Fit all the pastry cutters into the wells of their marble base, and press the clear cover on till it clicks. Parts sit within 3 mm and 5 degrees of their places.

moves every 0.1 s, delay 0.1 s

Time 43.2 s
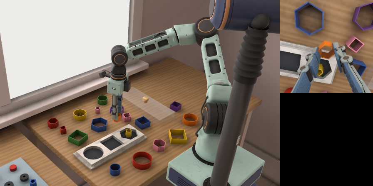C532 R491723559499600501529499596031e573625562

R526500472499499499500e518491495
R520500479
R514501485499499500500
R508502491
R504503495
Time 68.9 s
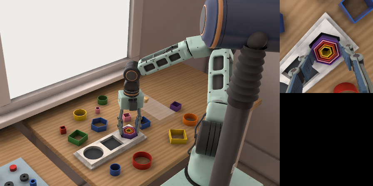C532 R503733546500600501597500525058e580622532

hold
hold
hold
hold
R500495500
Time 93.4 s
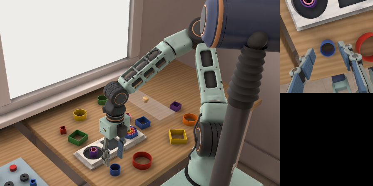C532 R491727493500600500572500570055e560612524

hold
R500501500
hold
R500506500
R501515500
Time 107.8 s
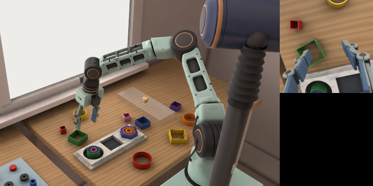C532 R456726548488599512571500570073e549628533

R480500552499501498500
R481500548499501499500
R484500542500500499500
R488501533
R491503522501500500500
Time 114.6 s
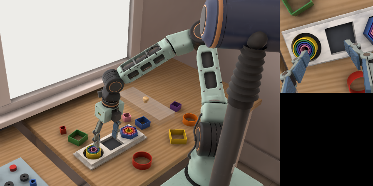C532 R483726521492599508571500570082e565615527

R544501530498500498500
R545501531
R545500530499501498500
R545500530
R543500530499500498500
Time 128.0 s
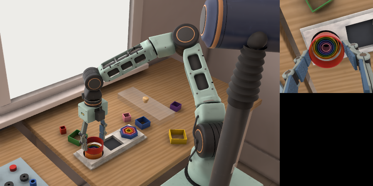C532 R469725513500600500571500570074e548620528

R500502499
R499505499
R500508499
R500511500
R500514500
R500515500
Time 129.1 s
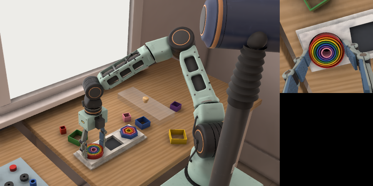C532 R469733512500600500571500570074e546624530

hold
hold
hold
R500500500500500500510
hold
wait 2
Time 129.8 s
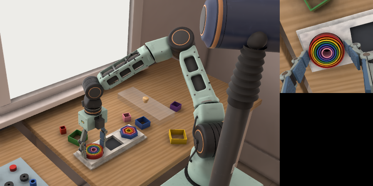C532 R469733513500600500571500570085e545624530

R500495500
R499485501
R493481507501502500460
R482485518501504501460
R471492526501507501460
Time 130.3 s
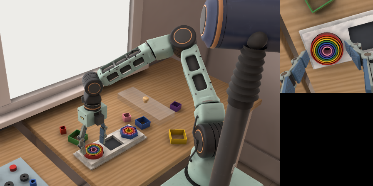C532 R468728514500600501572500569084e546622529

R467498531502509501460
R464500533504510502500
R464500534504510503500
R464500535504511503500
R464500534504511503500
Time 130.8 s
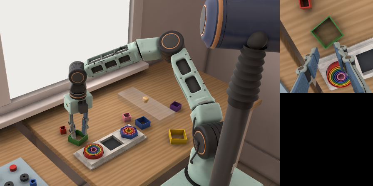C532 R450726530498600505582499557037e536628529

R466500531504510503500
R470500527503508502500
R477501521503506502500e482519498
R484503514e490523504
R491503509502502501500e496519505
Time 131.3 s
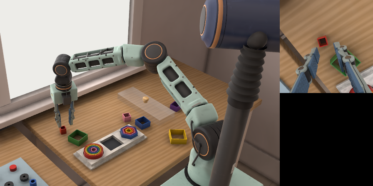C532 R434726546496599510591500542037e523638527

hold
hold
hold
hold
R500510500500498500500
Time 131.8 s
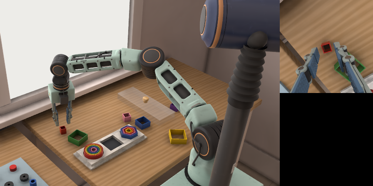C532 R432727548495599511591500541037e521643528

R500518499499496500500
R500519499
R500514500500498500500
R500507500
hold
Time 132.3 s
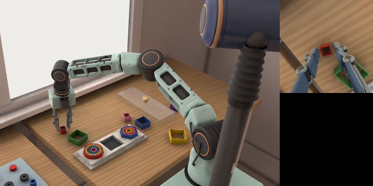C532 R432734548495599511589500545037e521647529

R500500500
R500500500500501500482
hold
hold
hold
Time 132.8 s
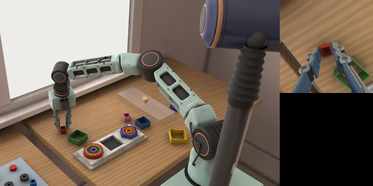C532 R432735548495599511590500544023e521647529

hold
hold
R501494500500499501496
R502483499
R511475496500499500500
R524475492500498499500
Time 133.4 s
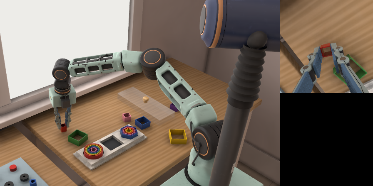C532 R433730547494599511589501545023e522645529

R538481489500495499500
R546490486499493500500
R551496484499492500500
R552499483499491499500
R552500483499490499500
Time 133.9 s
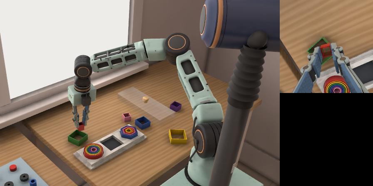C532 R455723540492599511584500555023e543631533

R551501483499490499500
R549500484499491499500
R543500486499493499500e538491499
R534501489499494499500
R524501492499496499500
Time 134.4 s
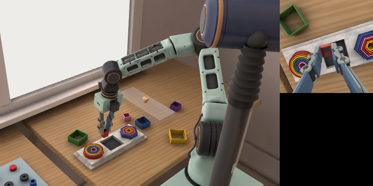C532 R480723531491599510574500567023e567622533

R516502495499498499500
R508503497
R504503499
hold
R500500500500499500500
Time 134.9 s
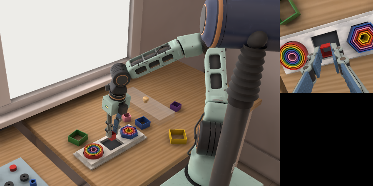C532 R486724529492599509572500569023e573621532

R500500500
hold
hold
hold
hold
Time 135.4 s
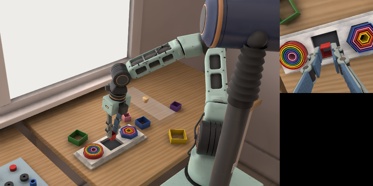C532 R486724529491599509571500570023e573621532

hold
hold
hold
R499498501498500498500
R499497501495500495500
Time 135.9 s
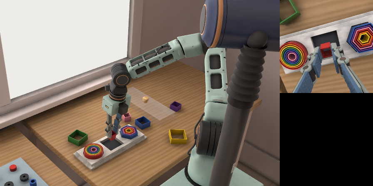C532 R486724529492599508571500570023e573621532

R498499501493500493500
R499502502492500493500
R499505501494500494500
R500507501496500496500
R500510500
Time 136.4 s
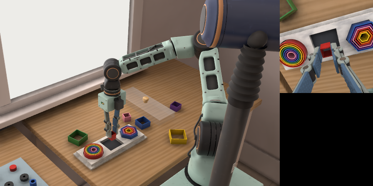C532 R486725530503600496571501570023e568626535

R500512500
R500514500
R500514500
R500512500
R500508500
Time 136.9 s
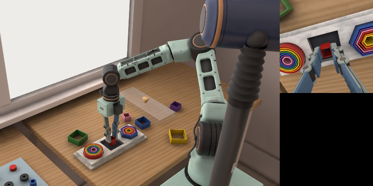C532 R486731530503600495571501570023e566630537

R500504500
hold
hold
R500500500
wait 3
R500500500500500500510
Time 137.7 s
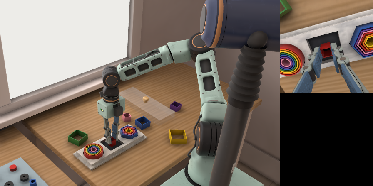C532 R486733530503600495571501570023e565630537

R500500500500500500507
hold
hold
R500497500
R500488501
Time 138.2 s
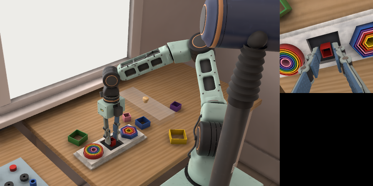C532 R486733530503600495571501570030e565630537

R502482507500502500516
R506485522501505500500
R509491535501507500500
R512497543501510501500
R513500546501512501500
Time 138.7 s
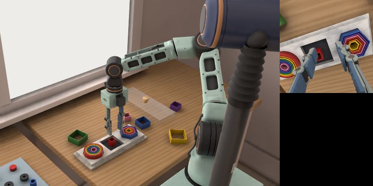C532 R489726541503600496577500564046e569628536

R513501548502512501500
R512501548502512500500
R512500547502512500500
R512500544502511501500
R511500539502510501500
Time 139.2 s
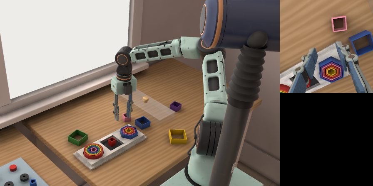C532 R496726566501600498589500545046e574631537

R509501531502508500500
R505503522502505500500
R503504513
R502502506501501500500
hold
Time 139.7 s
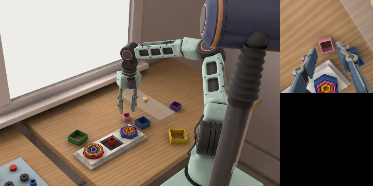C532 R500727579500600499593500536046e575634539

hold
hold
R499510499
R499519499
R500520499e500512505
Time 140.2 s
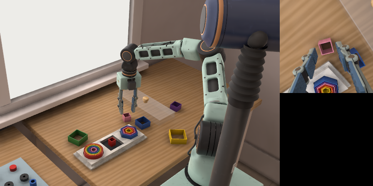C532 R500730579500600500593500535046e575635539

R500513499
R500507500
hold
hold
R501500500500500500482
hold
